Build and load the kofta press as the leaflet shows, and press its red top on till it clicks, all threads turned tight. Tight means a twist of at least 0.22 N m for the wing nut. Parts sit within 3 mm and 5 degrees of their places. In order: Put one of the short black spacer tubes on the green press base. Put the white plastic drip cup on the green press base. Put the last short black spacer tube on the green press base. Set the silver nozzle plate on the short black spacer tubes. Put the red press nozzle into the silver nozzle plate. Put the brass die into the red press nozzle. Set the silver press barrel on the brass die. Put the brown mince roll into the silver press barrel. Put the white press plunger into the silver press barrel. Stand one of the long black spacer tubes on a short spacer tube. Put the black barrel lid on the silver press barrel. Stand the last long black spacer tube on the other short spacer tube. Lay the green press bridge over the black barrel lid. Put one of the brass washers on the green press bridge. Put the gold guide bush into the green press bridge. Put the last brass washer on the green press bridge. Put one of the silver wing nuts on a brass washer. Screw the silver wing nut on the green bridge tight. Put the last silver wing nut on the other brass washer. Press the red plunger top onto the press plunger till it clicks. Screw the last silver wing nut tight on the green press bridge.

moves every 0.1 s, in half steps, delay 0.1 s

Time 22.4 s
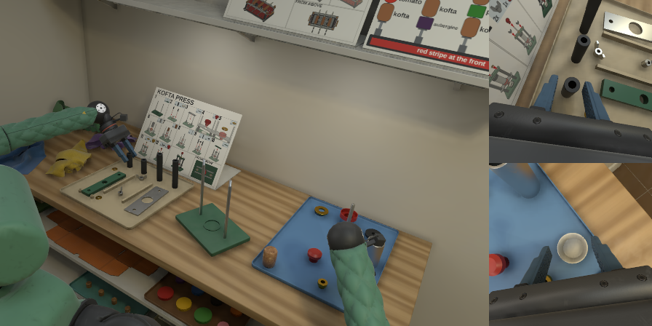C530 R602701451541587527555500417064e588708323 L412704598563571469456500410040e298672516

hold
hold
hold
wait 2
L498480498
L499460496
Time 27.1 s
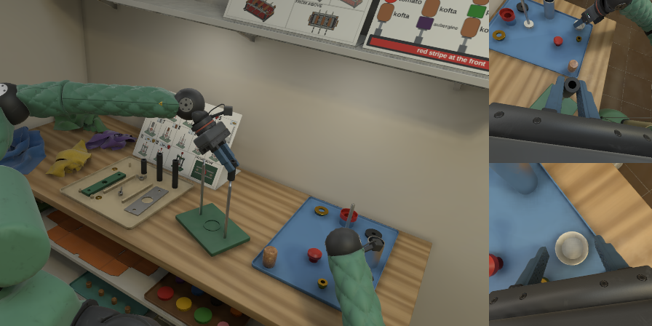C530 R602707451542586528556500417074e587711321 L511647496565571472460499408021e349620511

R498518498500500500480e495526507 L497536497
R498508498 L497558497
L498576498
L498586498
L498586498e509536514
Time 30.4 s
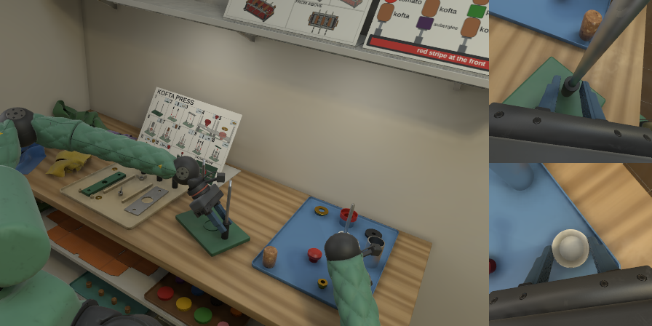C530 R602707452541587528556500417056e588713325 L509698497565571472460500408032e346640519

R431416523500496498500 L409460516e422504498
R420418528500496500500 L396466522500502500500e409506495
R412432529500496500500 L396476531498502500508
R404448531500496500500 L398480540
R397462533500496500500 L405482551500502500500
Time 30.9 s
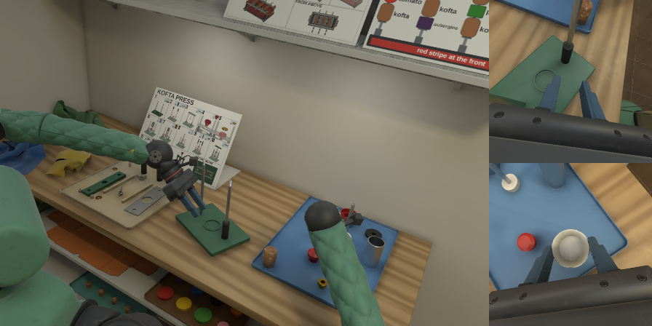C530 R582688459541586529559499419056e595699340 L484690504565571472460500408034e320642517

R390474532500496502500 L409480563e427530491
R392474530500496502500 L417482571e439528491
R392466530500496500500 L423480580500502500500e447532493
R394458531500496500500 L430484585e462534496
R394450531500496502500 L434486592e473530498
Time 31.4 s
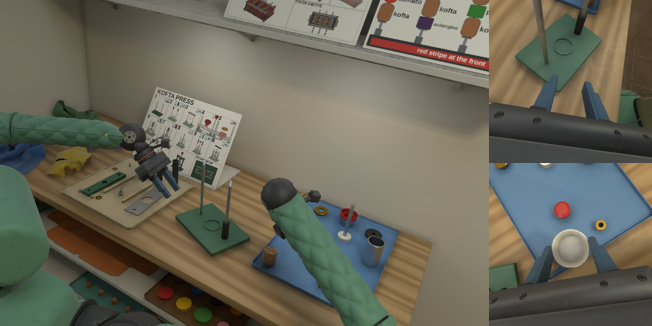C530 R554680467541586531561499421056e600678359 L462685523565570471459500409040e301649514

R398446528500496502500 L438492593500502502500e482528500
R399442526500496500500 L440494593e486528501
R400444528500496500500e484400596 L441498595e490530502
R396448531e475394593 L441502595e495530505
R395458535500496502500e466386587 L443508596500502500500e503528505
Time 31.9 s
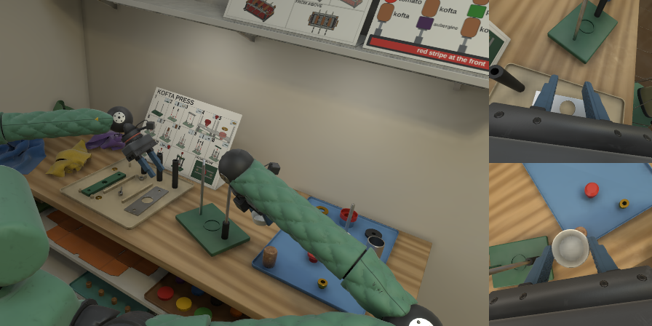C530 R527666475540586532564499423056e597650382 L446684548564571470458500409040e295656513

R394468539e456378581 L445510596e508528509
R395488543500496502500e448384581 L447514595e515528511
R396508549500496500500e444402590 L449518597e519528514
R411532550500496500500e450438593 L452520592502500500500e526526517
R429558550500496502500e459468593 L454522592e532526516
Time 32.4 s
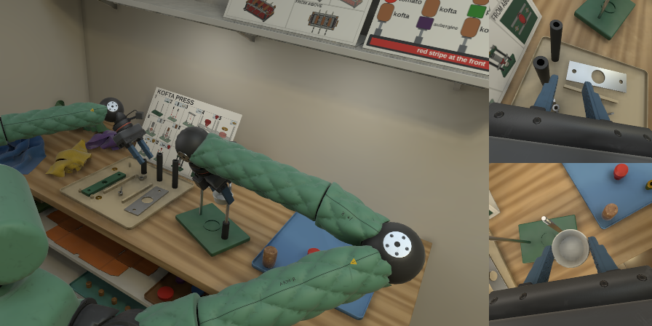C530 R500664488539586533566499425056e583623404 L432689574564571469457500410040e297662515

R451582546500496502500e471494582 L463522576e534524515
R470600539e481514574 L475514553e532518514
R485602534e491530563 L486506528
R492604530e492530557 L492498512500500500500
R495588524500498500500e487508542
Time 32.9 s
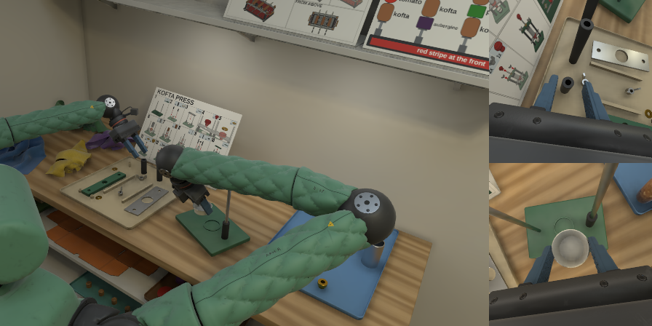C530 R490688499538586534567499426056e578624421 L424693590564571469456500410040e300664517

R496566517e484496532
R496534509502498500500e490498521 L497496497
hold
hold
hold
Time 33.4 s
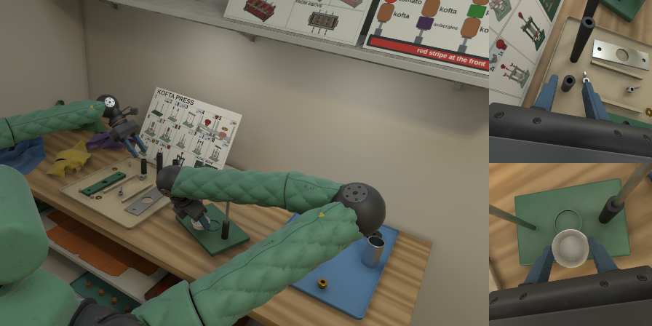C530 R490700503537586534568500427056e576623424 L424693590563571469456500410040e300664517

hold
R508498509 L503510495
R518500517 L507522494
R528500527 L512536491
R533502532 L516540490502502500500
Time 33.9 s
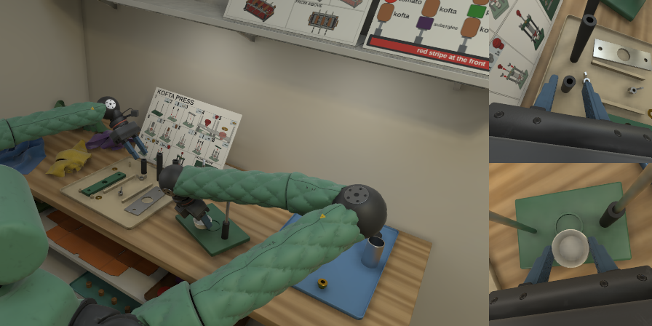C530 R493701505537586534568500427056e578625423 L425697589563571469456499410040e301667517

R531506528500500500500 L512534491
R525510521 L507520494500500500475
R513512512500500500500e503518514 L501508496
R503514503e501516516
R498512498e498510517
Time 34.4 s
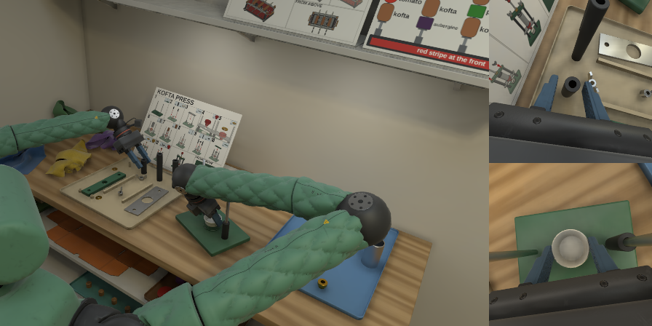C530 R499704511537587534568500427056e580628422 L428704588563571468456500410028e301670518

R497510497
R498504498
hold
hold
R498498498500500500512
hold
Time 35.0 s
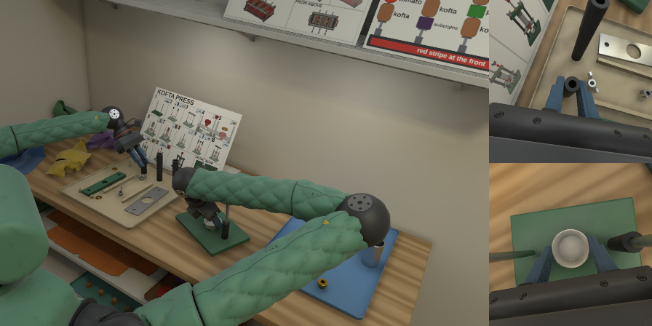C530 R499706511537586534568500427056e580629423 L428704588563571468456500410021e301670518

hold
hold
R495488495 L500488498
R488474490 L500472498
R481450480500502500500 L501448487e510478500
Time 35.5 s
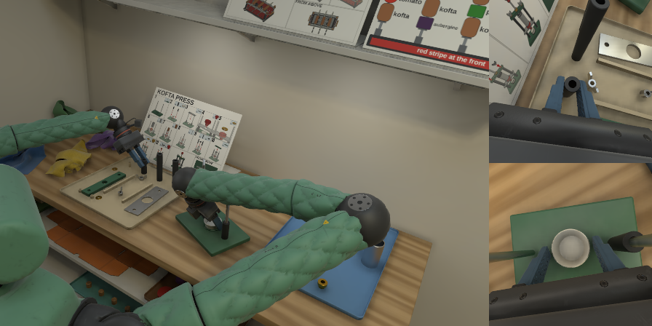C530 R499705511537587534568500427068e579628422 L428703588563571468456500410021e302669518

R478424464498504502500 L506426470
R480404453497508505500e495470478 L517414447500498498500
R485394450493510506500e497470476 L524416431500496500500
R499392455491514508508e499472467 L533420423
R516396462492516510500e506484460 L539426424500498500500
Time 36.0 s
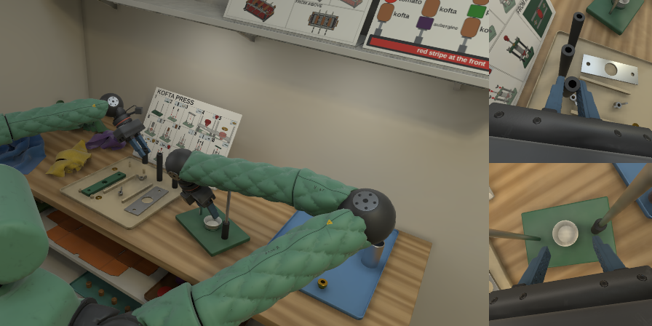C530 R494683501536589529564500423068e579620413 L433684576564571470458500409021e298657515

R542406475492518510500e513500458 L546428427500496498500
R568420493492520512500e520516461 L552430427
R586444512492518512500e523528466 L558434428500498500500
R598466528492516510500e522534477 L562434429498496500500
R600488538493514508500e518536490 L563438431
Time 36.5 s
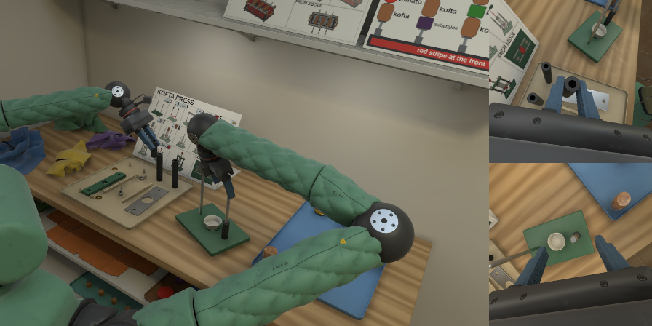C530 R511663499529594518551500414076e585625401 L447666557564571472460500408021e302645513

R600498544495514507500e517534494 L565438431500498500500
R600504546497514507500e514530499 L567438430502496500500
R602506545497512507500e511528504 L571440429
R600506546497512507500e508524509 L571442431500496498500
R600506548497512507500e503518514 L571442431
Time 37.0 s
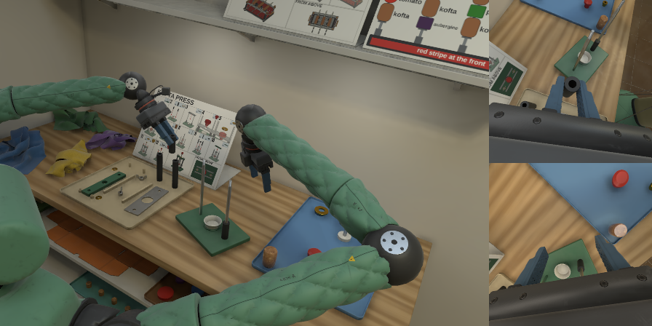C530 R538664511523597510540500408076e589633398 L466651539565571474463500407021e313632512

R598506546497512507500e501514516 L558452445
R600504548499512506500e500514520 L540464459500498500500
R598506546499510506500 L520480477
R598510544499510506500
R597518540499512506500 L499496496
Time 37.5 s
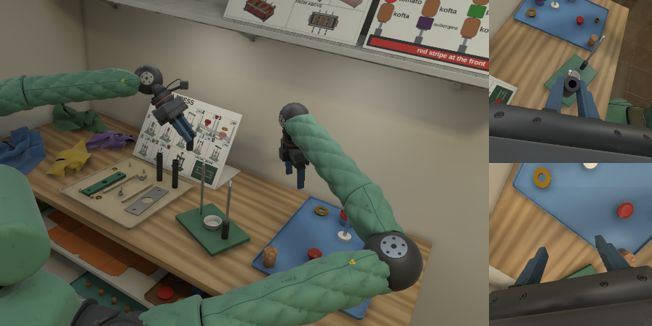C530 R566667523516599505530500405076e589636401 L478642528566571475465500406021e321625511

R598526536497514507500 L498496498
R599534532498514509500e497518535
R600542527500512508500e497512531
R596552520500512508500e494504528
R593554515499512506500
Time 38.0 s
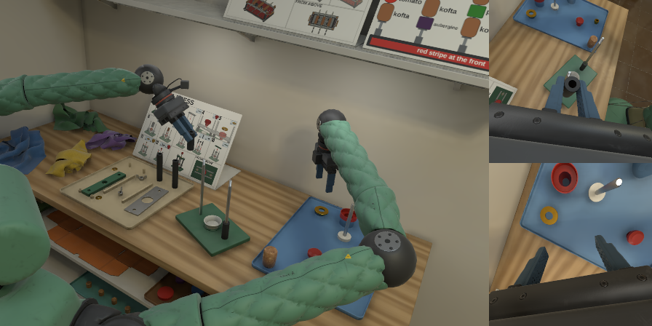C530 R593676532508600501518499402076e589638406 L478642528566571475465500407021e321625511

R584560510499512506500
R581568505502512508500
R567562500501510506500
R547542498501508504500
R522520499
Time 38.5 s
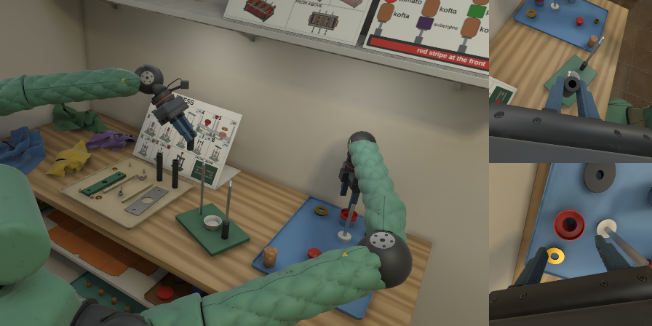C530 R614693534500600500508500400076e590643409 L478642528566571475465500406021e321625511

R505506497e494498518
hold
hold
hold
L513500493
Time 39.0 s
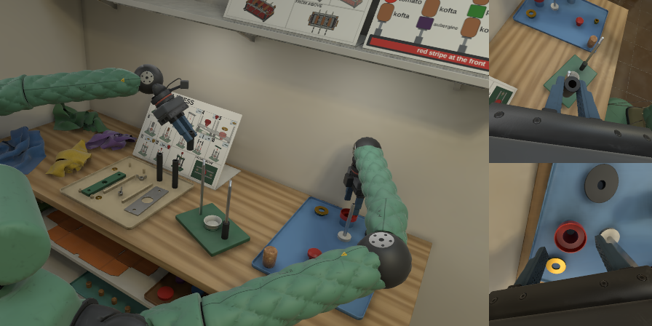C530 R616695534500600500507500400076e590643409 L478642528566571475465500406021e321625511

L530500485
L544500478500500498500
L548502477
L535512484
L518518490
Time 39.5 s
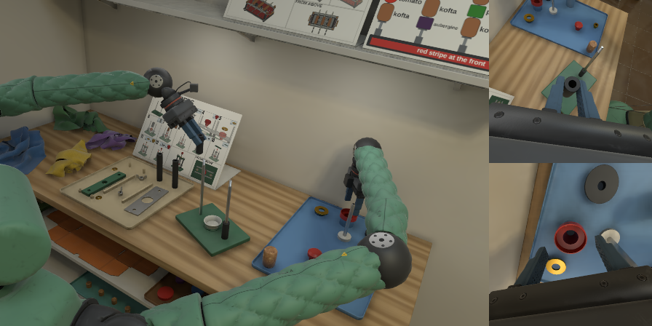C530 R616695534500600500507500400076e590643409 L488643524566571474464500407021e329625512

L503518495
L499516496
L498522498
L498534498
L498556498e507528513
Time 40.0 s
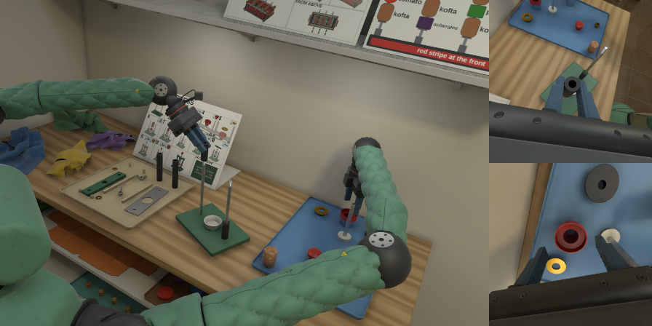C530 R616695534500600500507500400076e590643409 L489649524566571475465500406021e329628514

L498576498
L498586498
L498586498
L498590498
L497588497e508548517
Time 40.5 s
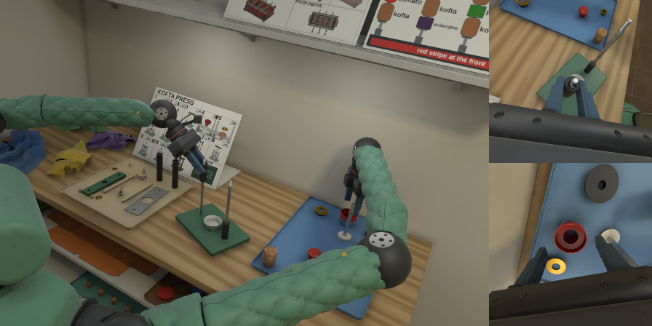C530 R616695534500600500507500400076e590643409 L489671524566571474465499407021e328638517

L498586498e509544514
L498588498e509546514
L498582498
L498568498
L498546498
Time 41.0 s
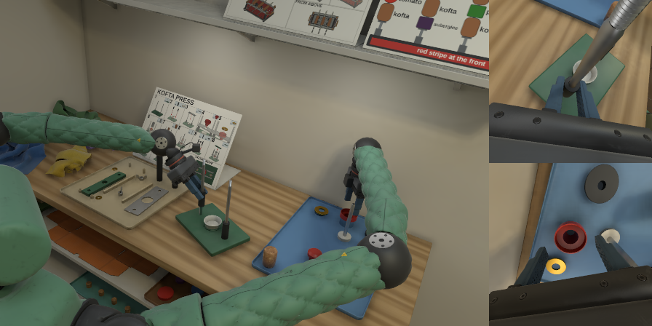C530 R616695534500600500507500400076e590643409 L489695524566570474464499407021e328647520

L497526497
L497508497
hold
hold
hold
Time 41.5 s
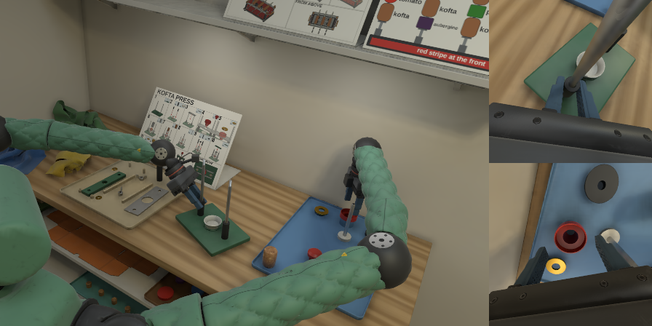C530 R616695534500600500507500400076e590643409 L489700524566571475465500407021e327649520

L498498498500500500512
hold
hold
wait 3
L492490502
L483480506
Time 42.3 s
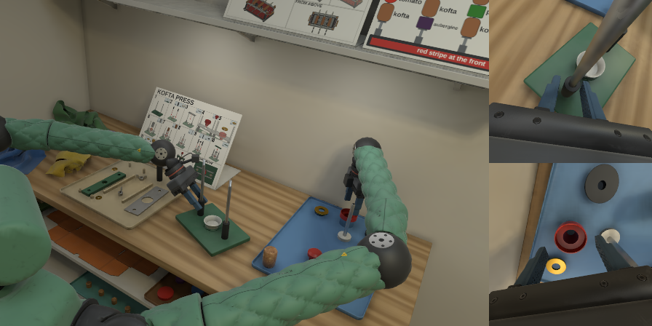C530 R616695534500600500507500400076e590643409 L489700524566571475465499407033e327649520

L467470509503508503500
L450466513506526511500
L436476516510544518500
L434496516515560523500e532510507
L434508514522572526486e551500507
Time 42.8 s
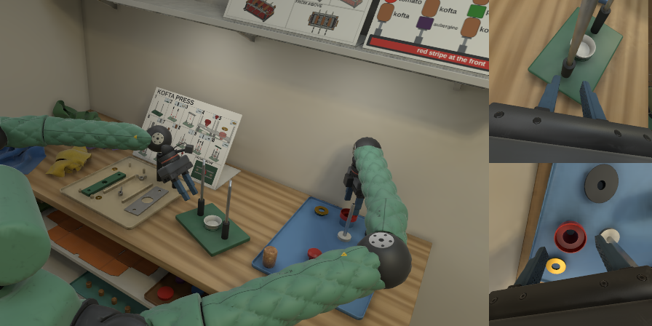C530 R616695534500600500507500400076e590643409 L476695528549579464440501420033e325649520

L434512514526576525500e552492505
L432514517529576522500e544490503
L433514521532576518500e533490501
L435514522534576513500e522488499
L438516524537576510500e507486496
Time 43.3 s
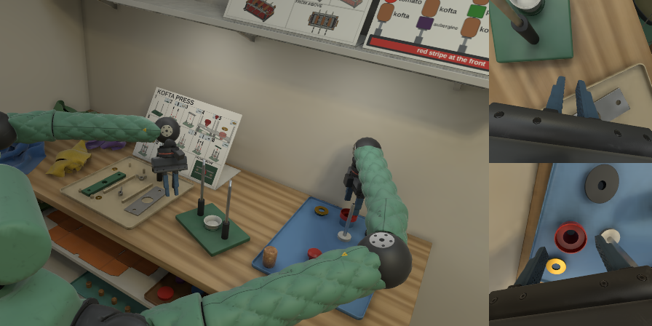C530 R616695534500600500507500400076e590643409 L459699533509594469403501477019e331645520

L440514525538574504500e489492496
L442514525536574498500e475502497
L450512523532568495500e467508497
L461510517525554494500e471510498
L475506509516532497500
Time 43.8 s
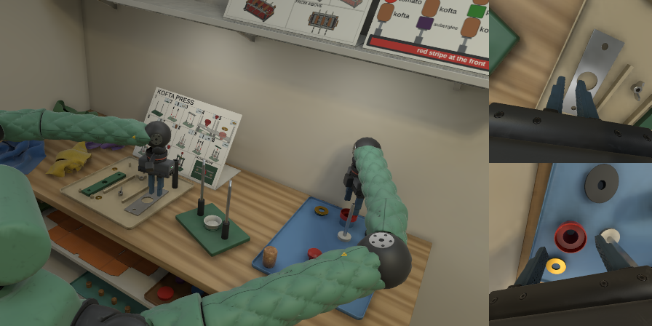C530 R615695534500600500507500400076e590643409 L446703540499600497408501538019e321643518

L490500502508514498500
L498498498
hold
hold
hold
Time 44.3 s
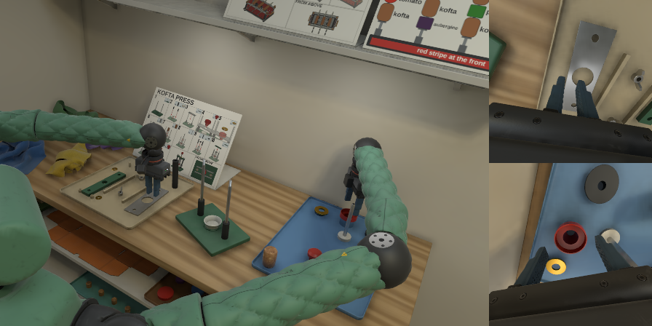C530 R616695534500600500507500400076e590643409 L445704540500600500410500544019e320643518

L498506498
L498518498
L498532498
L498538498
L498532498
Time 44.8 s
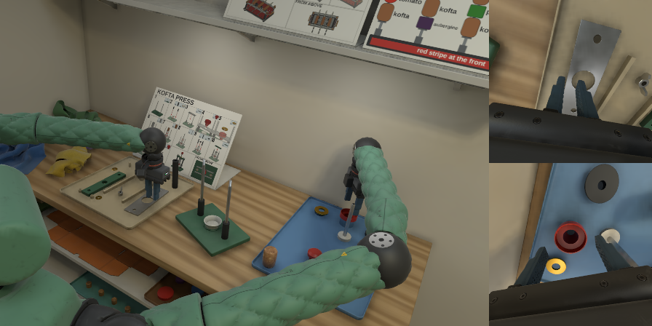C530 R616695534500600500507500400076e590643409 L445710540500600500410500544019e320647519

L498520498
L497508497
hold
hold
L500498498500500500487
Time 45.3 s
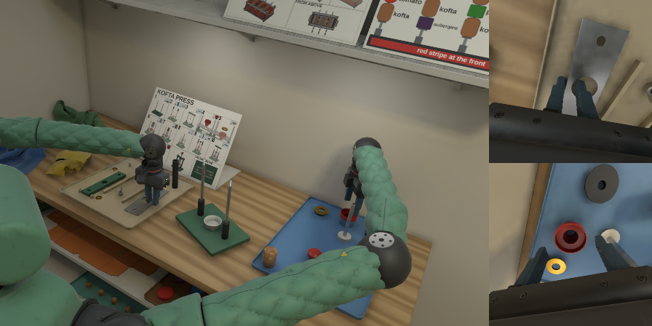C530 R616695534500600500507500400076e590643409 L444713540500600500410500544019e320648519

hold
hold
L498496498
hold
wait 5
L498478498
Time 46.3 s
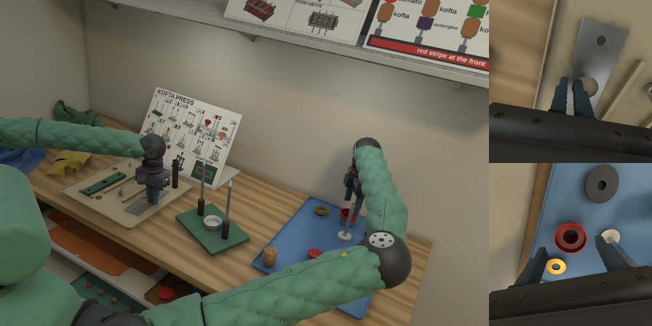C530 R616695534500600500507500400076e590643409 L445713540500600500410500544011e320649519

L499460496500498500500
L511434485500488500500e520470496
L527414474500478500500e538454494
L539402463500472500500e547448492
L546402457500466500500e556450492
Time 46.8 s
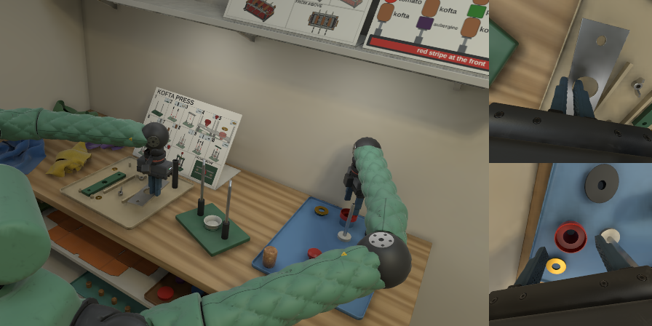C530 R616695534500600500507500400076e590643409 L450697535500600500405501531011e324638517

L548406455500462500500e559448489
L549408454500462500500e563444486
L550410456500464500500e564446484
L552408458500464500500e568446481
L555410460500464500500e571448478
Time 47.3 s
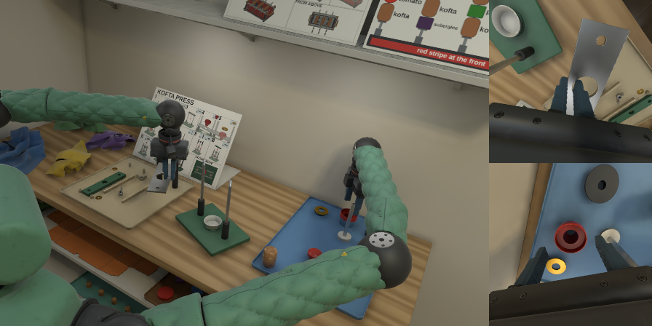C530 R616695534500600500507500400076e590643409 L464673524500600499400500497011e337622512

L559412463500464500500e575450476
L564416466500464500500e580454474
L569422471502464500500e586458473
L576436475502464500500e595466473
L584454480500464500500e603478474
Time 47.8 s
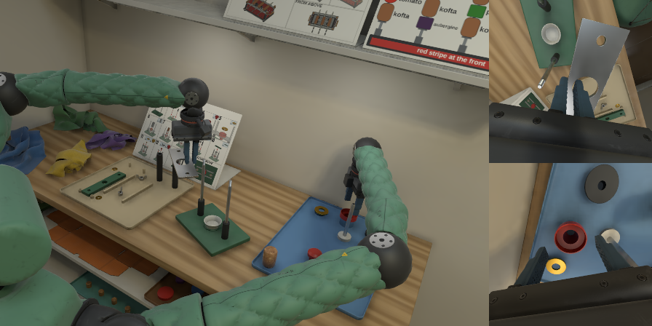C530 R616695534500600500507500400076e590643409 L482653516500600500407500463011e356608504

L588476489500464500500e608490477
L587492494500466500500e604500480
L567500496502474500500
L542502497502482500500
L516498499
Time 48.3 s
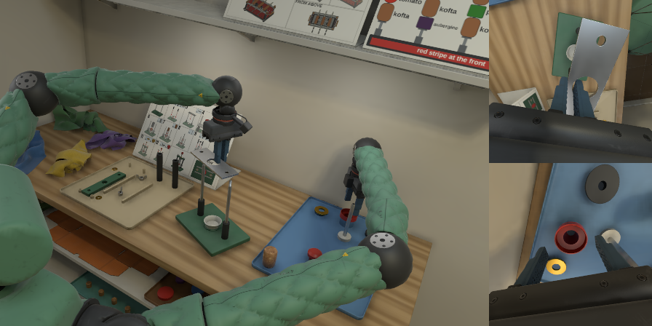C530 R616696534500600500507500400076e590643409 L502652514500600500420500440011e376605498

L502496500
hold
hold
L497494497498500500500
L497494497
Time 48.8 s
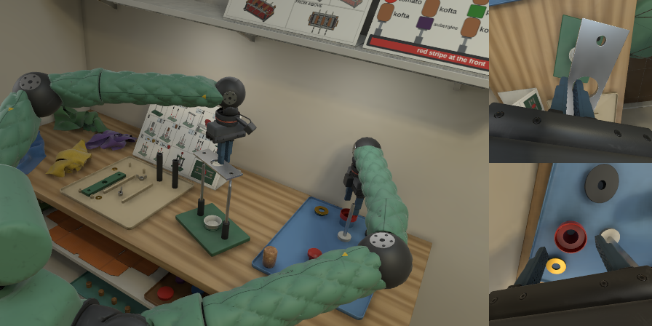C530 R616695534500600500507500400076e590643409 L503652514500600500421500439011e376605498

R498500498 L497498497
R498510498 L497506497500500502500
R498522498500502500500 L497512497
R499534496 L497514497
R499534496 L498514498
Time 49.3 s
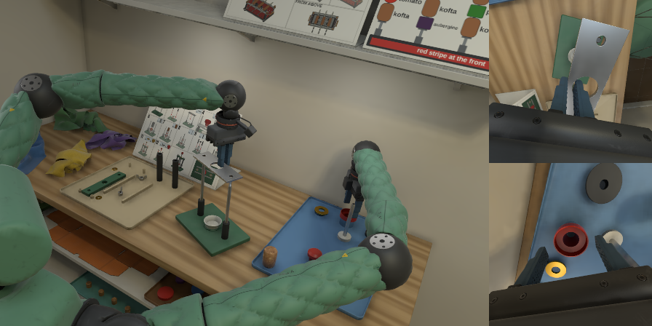C530 R616701534500600500506500400076e590644409 L503655514500600500421499439011e377607499

R497524497 L498516498
R496510499500500500476e493498524 L497530497
L497552497
R498494498 L496570499e514538519
L498578498e514540519
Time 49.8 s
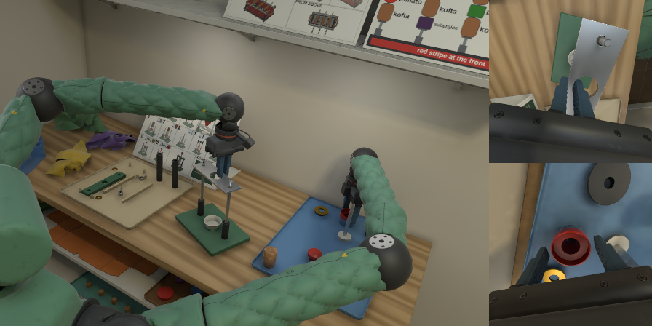C530 R616705534500600500506500400058e590644409 L503667514500600500421500439011e376611502

L498580498e517542521
L497580497e517546521
L497574497e516544519
L498568498e518544517
L498546498e517534513
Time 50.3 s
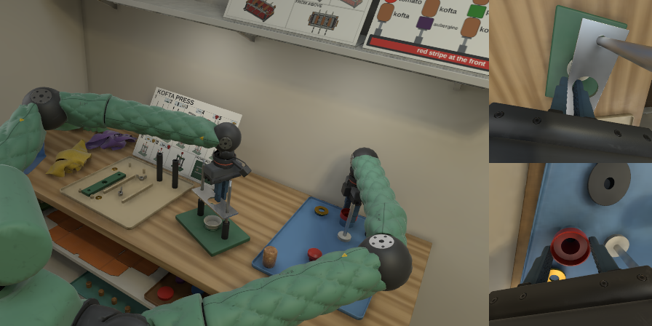C530 R616705534500600500506500400058e590644409 L503689514500600500421500439011e377619506

L497528497
L498510498
L498500498
hold
hold
L498496498500500500510
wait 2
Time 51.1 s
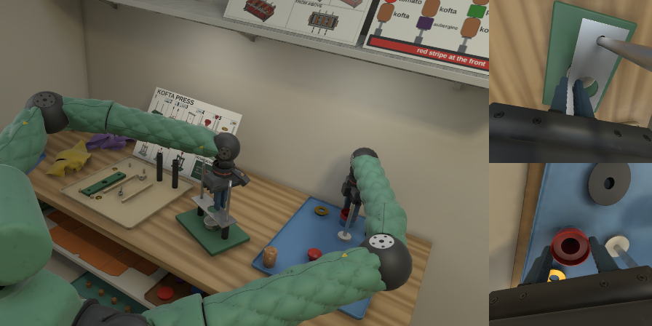C530 R616705534500600500506500400058e590644409 L503694514500600500421500439011e377622508

hold
hold
hold
R498488498 L497490497
R498472498 L494476493500498498500
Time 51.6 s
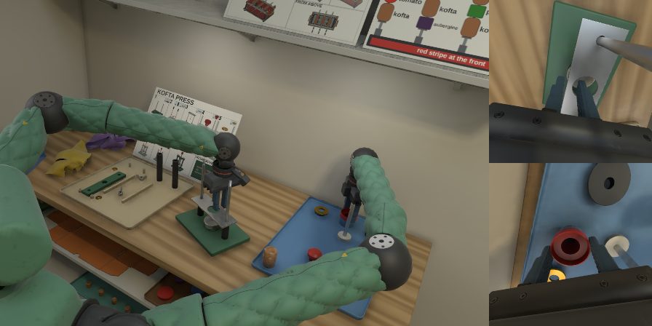C530 R616704534500600500506500400058e590644409 L503693514500600499421499439021e377621507

R489450496 L487454478497490497500
R477430497 L479432460492478493500
R450428495500502500500 L471420451489472488500e462472494
R421444493 L462424457487468486500
R402462491500504500500 L457434472487468486519
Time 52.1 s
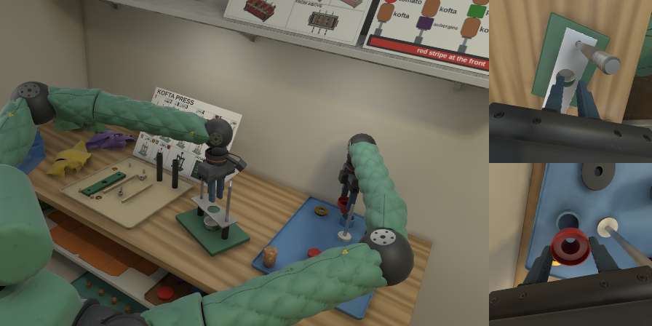C530 R606690533500600500505500400058e589639407 L497678505508599493434500425021e366613505

R394472490 L454442487489468486500
R393478488498504500500e497494503 L449452503491468486500
R393478486 L444462516491466486500
R390482485500504502500 L438472534491466486500
R390482485500504502500 L433482549493468485500e418514508
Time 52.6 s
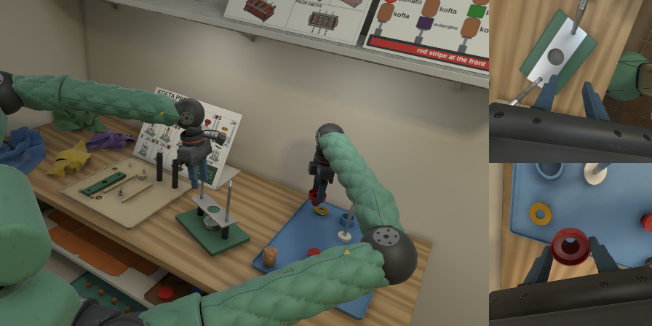C530 R578685530501600500502500400058e589635404 L484666508524597490460500408040e344610506

R393484486 L432492562495470485500e415518506
R391484487500504502500 L428500573494470483500e415526506
R390484485 L429506579497468484500e420532507
R390484485498504500500 L432508584497468484500e426534506
R392484484498504500500 L437510585499470484500
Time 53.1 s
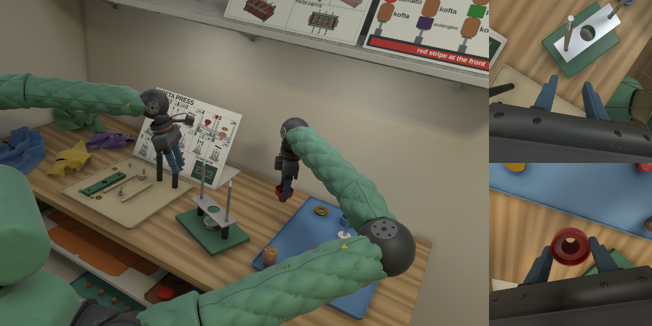C530 R549681527501600500498500400058e586630406 L466667527540591495488500401040e319615505

R392486484 L439516589501470484500
R391486481500502502500 L442518592501468484500
R393488478500504502500e480478531 L447518593501468484500
R392490474500504500500e479478533 L449520597502468483500
R393494468500504500500e478476531 L452524598505470485500
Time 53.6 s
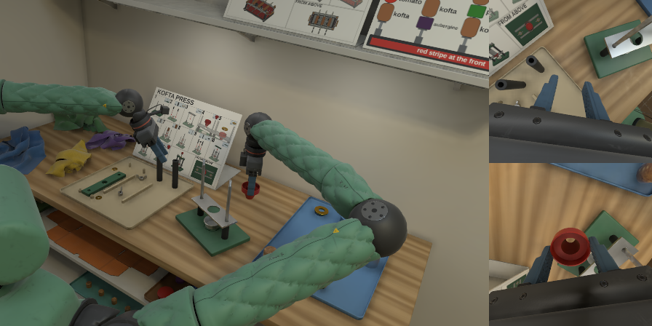C530 R521679522500600500495500400058e581622411 L451672553553584508516499401040e303623505

R399498460e479478525 L457526595505470485500
R408502454500504502500e482480520 L461524594505470485500e485524505
R425506455e487486515 L468520581506474489500
R449506464e490492512 L477512556505482493500
R474504475e494500511 L488508531503490495500
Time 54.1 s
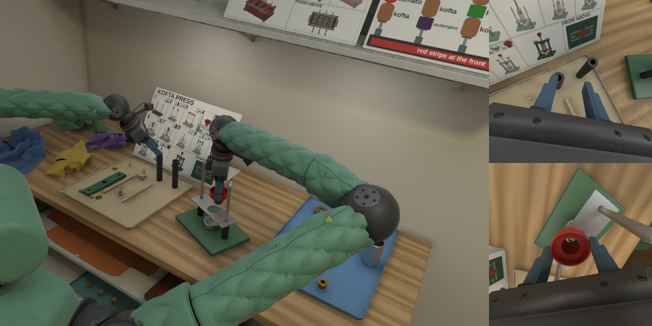C530 R499681512500600500493500400058e578617412 L442679575559577524539500408040e297627505

R489500488 L494500511
R497498497500502500500
L497496497
R498496498
hold
hold
